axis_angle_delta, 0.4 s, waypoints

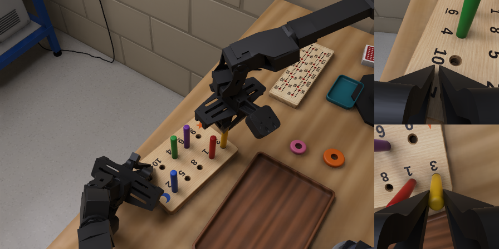R 344 -98 94, 0 0 -100, -32 -95 0, 13. L 446 53 30, 8 -75 -66, -100 -8 -4, 4. Camera 132 341 771, 34 -48 -81, -82 -58 -1

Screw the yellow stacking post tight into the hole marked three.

right position: 0.2 0.2 -0.1; rotation: 0.00 0.00 -1.00 47.4; gripper: 0.3
left position: 0.1 -0.1 0.0; rotation: 0.48 -0.41 -0.77 0.5; gripper: 0.4
